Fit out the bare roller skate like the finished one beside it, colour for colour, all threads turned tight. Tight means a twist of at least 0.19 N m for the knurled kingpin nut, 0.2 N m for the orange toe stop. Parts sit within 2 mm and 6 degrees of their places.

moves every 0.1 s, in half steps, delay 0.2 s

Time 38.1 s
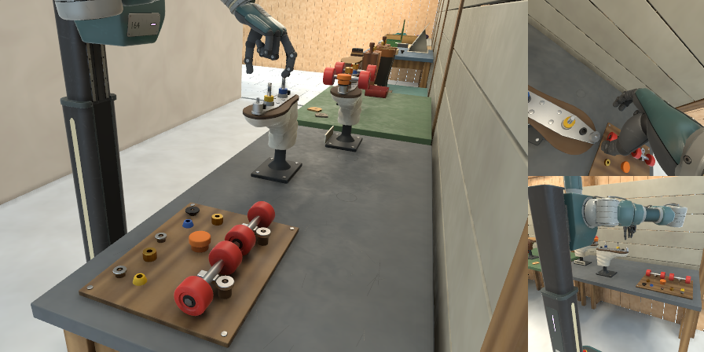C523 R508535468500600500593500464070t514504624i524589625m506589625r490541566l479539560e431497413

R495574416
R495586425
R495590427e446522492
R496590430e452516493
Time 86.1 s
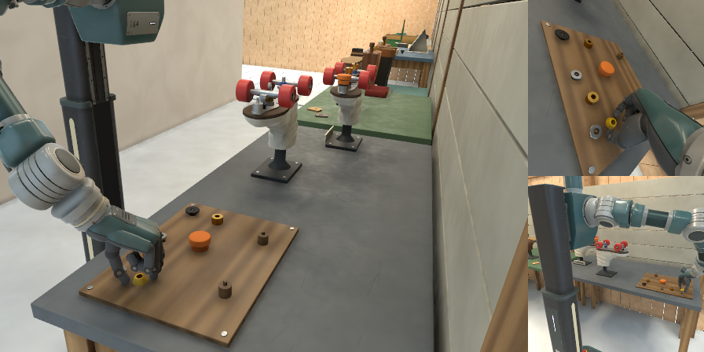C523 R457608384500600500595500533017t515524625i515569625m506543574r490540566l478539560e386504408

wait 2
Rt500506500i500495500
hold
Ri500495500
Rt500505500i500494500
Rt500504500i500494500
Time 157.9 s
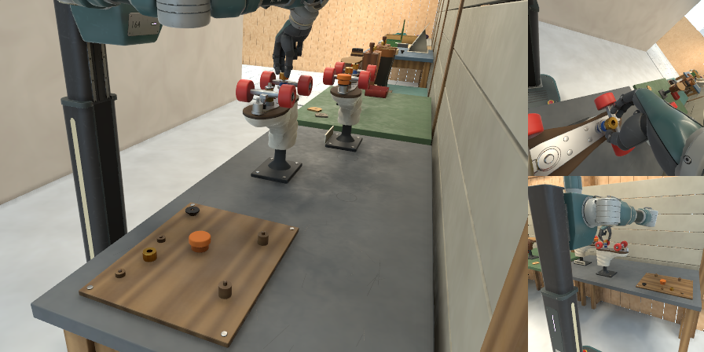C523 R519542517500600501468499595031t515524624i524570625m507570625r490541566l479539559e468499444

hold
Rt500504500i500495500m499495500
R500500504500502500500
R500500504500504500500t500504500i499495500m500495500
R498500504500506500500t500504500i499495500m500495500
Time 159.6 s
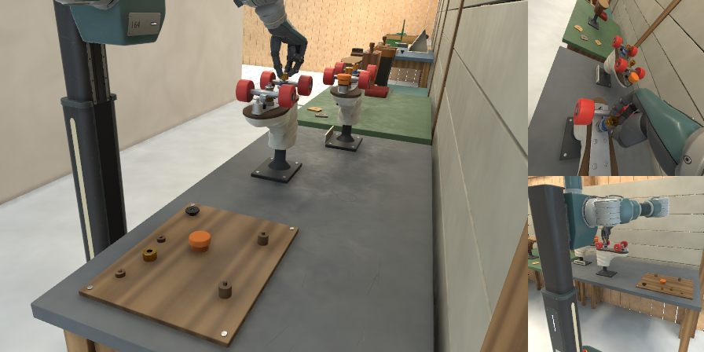C523 R520542517499600500584501555012t514532623i524563625m501556622r490540559l479540553e458486432

R497498510500604500500t503522492i496487495m502496498r500501498
R497498510500614500500t503518494i496488496m501496499
R499498511500620500500t503517495r499501499l500501499e562496592
R500500509499620502500t504517494r499501499e558498599
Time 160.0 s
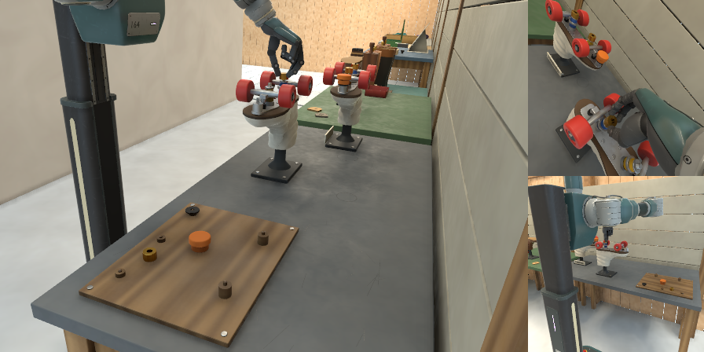C523 R519542516500600501599500487014t514532623i525563625m505559624r490542557l479541551e466486441

R500500509499620502500t505520493i497487496m501494498e549472603
R500500509499620502500e538440608
R501500507499620502500t506523491i497485495m500492497r500501499e530452602
R502500505500622500500i497485494
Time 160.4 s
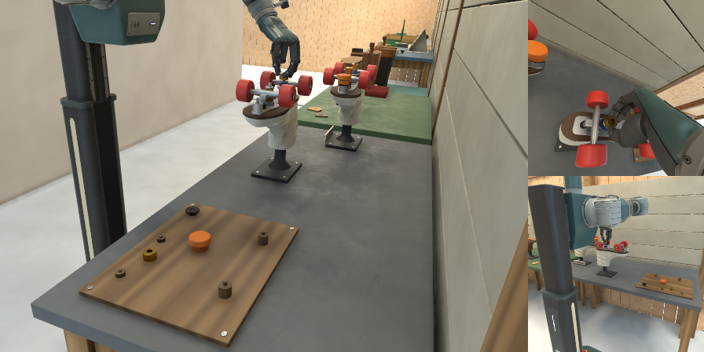C523 R519542517500600500557500418015t514531624i524563625m506560624r490542556l478542551e477480461

R503500504502622501500e519516567
R501500503502618501500e513498561
R501500503500594500500t506525490i497484494e505476550
R499500506499562502500t506526490i497483494m501492497e494434558
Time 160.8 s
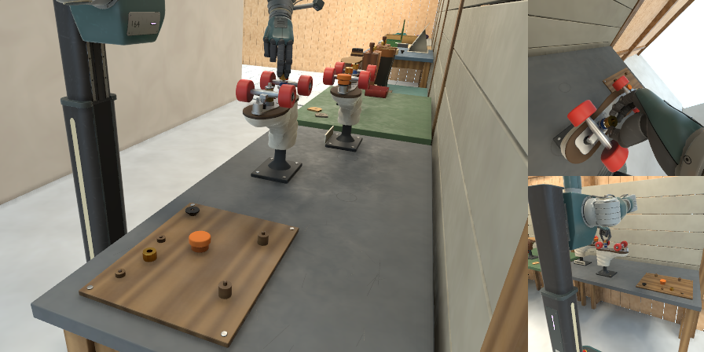C523 R519542517500600500479500402014t514532624i524563625m505559624r490543556l478542551e481479476

R498500504500540500500t506526489m501492496e482404568
R499498502500534500500m501492497e480414568
R502498501501530498500t504525490m500493497e483446557
R502498501503524499500e489468542
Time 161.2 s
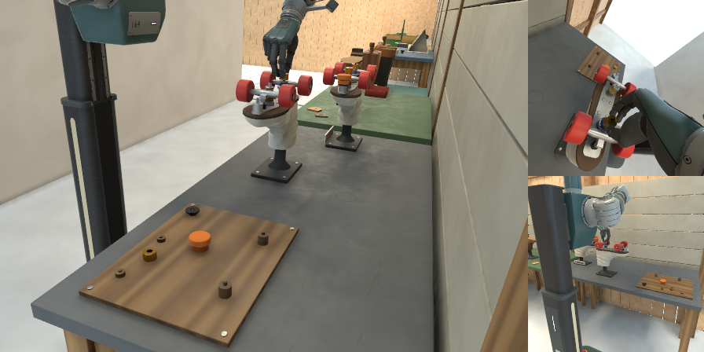C523 R519542518500600499446499416014t516532624i524564625m506559624r490543556l478542551e478464488

Rt503524491
R500498500500504500500t503523491m501494497
hold
Rt503522492i497484494
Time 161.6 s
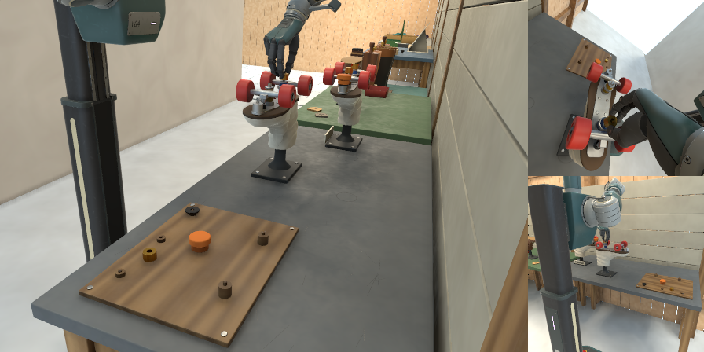C523 R519542518500600500437500422014t516532624i524564625m505559624r490543556l478542551e477460493

Rt502519493i498486495m500495498
R501498498t501508498i499494498m500498499
R501496498500498500500t500499500i500501500m500501500
R501494498500492500500t500499500
R501492498500482500500t500499500i500502500m500502500e500502487
R499494497500452500500t500498500i500502500m500503500e503508465
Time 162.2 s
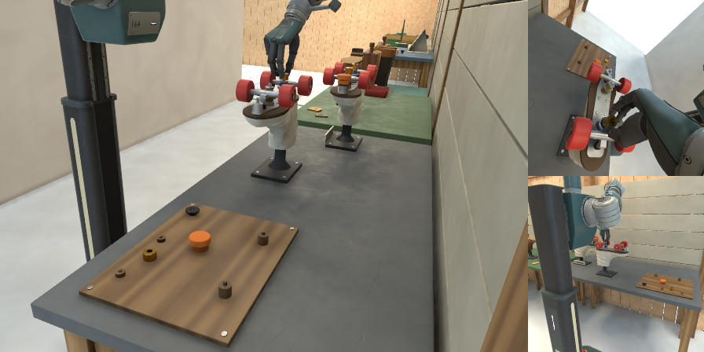C523 R520542518499600500438499421018t516530624i524566626m505560624r490543556l478542551e477460493

R499496497500418500500t500496500i500504500m500505500r500500501e506520438
R498496499500396500500t500494500m501508500r500499502l500499501e506532420
R497498501501392498500m501507501r500498506l500498505e506548408
R497498501499392497500m501504501r500499504l500499504e501560403
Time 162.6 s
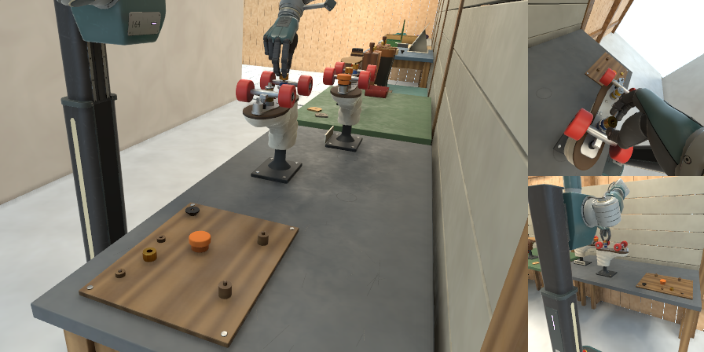C523 R520541517499600500482500402026t516526624i524569626m506566624r490543557l478541551e477463482

R499498502499392497500r500497504l501499506e491542409
R499498502499392497500r500499505
R499498502499392497500l501499504e471498419
R499498502498392499500l500500502
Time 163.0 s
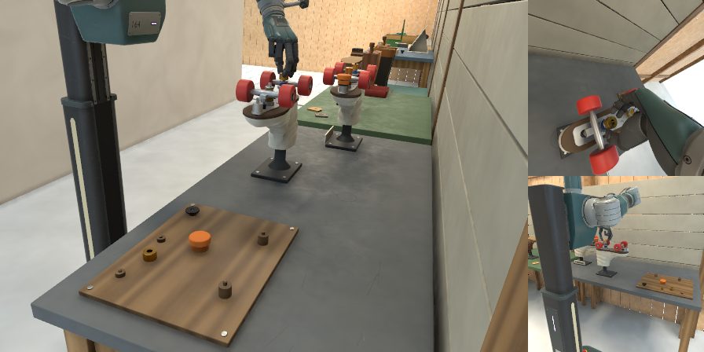C523 R520541517500600500554500416031t515524624i524570626m506570625r490540563l479539557e476470464

R499498502500392500500r500500502
R500498500500392500500r500500501
R498500499501392498500e447508413
R499500502501394498500
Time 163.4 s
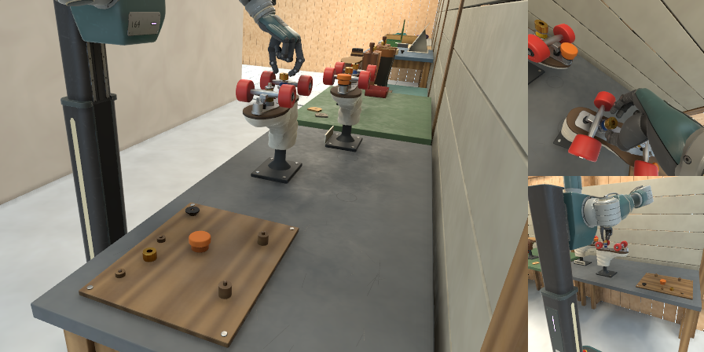C523 R520541517499600500597501476031t515523624i524570626m507570625r490540566l478539559e467471447

R499498502500398500500
R501498503500408500500
R502500501501418498500
R502500501501424498500
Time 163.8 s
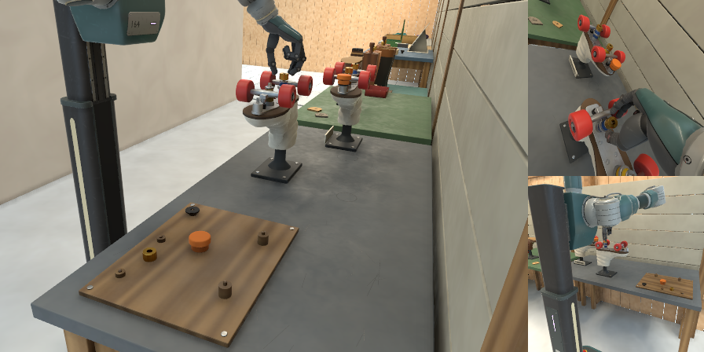C523 R519541517500600499589501545031t515523624i524570626m507570625r490540566l478539559e459473435

R502500501500424500500
R501498503500424500500e508580493
R501500503500422500500e517614502
R500504500500412500500e528612524
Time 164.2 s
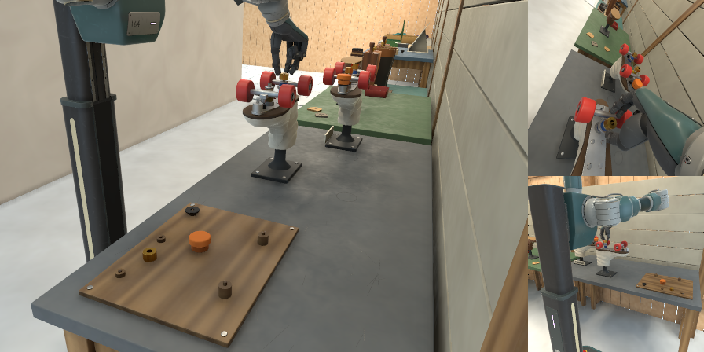C523 R520540517500600500554500584031t515523624i524570626m507570625r490540566l478539559e458482432

R499502502498400499500
R497502505498408499500
R497500505498426499500
R497504501500448500500
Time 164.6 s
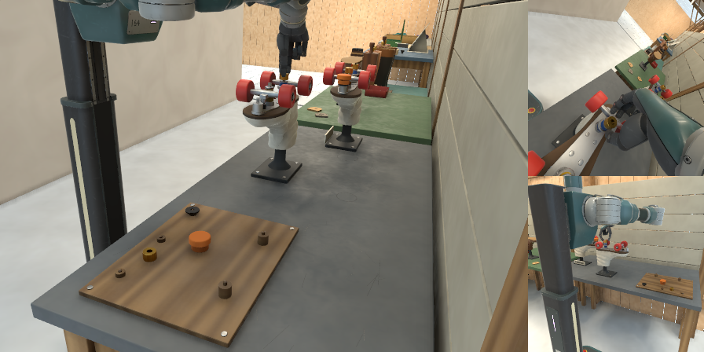C523 R520541517500600500495500600031t515523624i524570626m507570625r490540566l478539559e464498439

R497506501500466500500
R499508502498482499500
hold
hold
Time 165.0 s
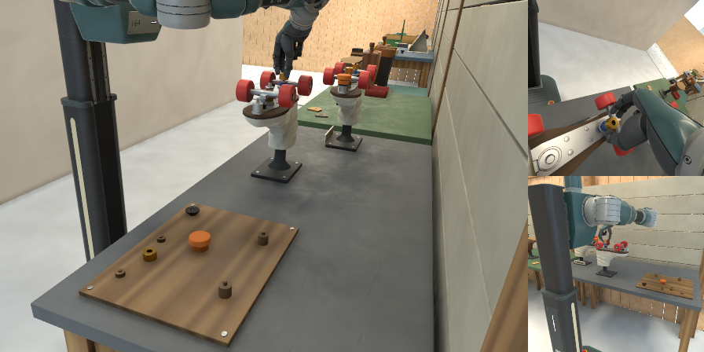C523 R520542517500600500468500595031t515523624i524570626m507570625r490540566l478539559e468500444

hold
Rt500504501i500494500m500495500
R499500502500502500500t500509501
Ri499494500m500495500
R498498504500506500500i499494500m500495500
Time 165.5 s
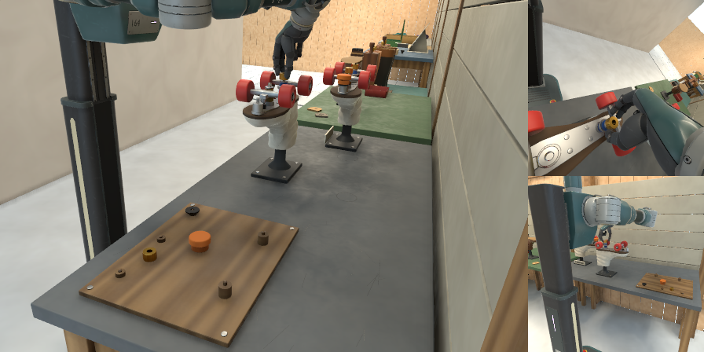C523 R520542517500600500468500595024t516527625i524566626m507566625r490540566l478539559e468499444

R498498504500516500500t500507498i499495499m500496499
R498498504500530500500t502523491i498488496m499490495r500500498l501500498e484494475
R499500502500562500500t504534484i498484493m499486492r500500497
R499498502500590500500t503527489i498488495m499490495l501500497e459472444
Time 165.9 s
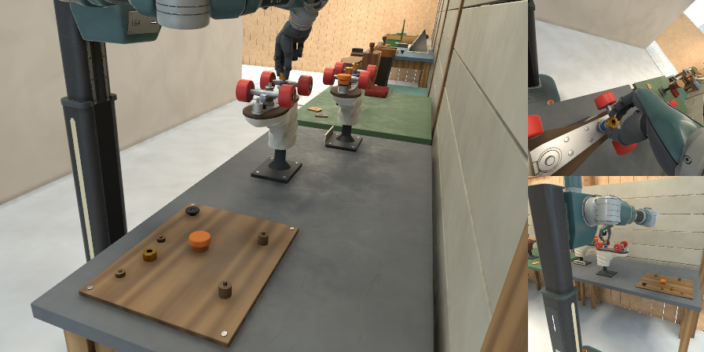C523 R520542517500600500478500598017t515530625i524562626m506563625r490540566l478539559e467499442

R498496504501600498500t503528489i498486495m500488496r500500497e458452446
R500496504501592498500t504530487i497484494m499486494r500500497l501500498
R500496504503586499500l500500498
R500496504502584501500t504528488i497485495m499486494r500500497l500500498
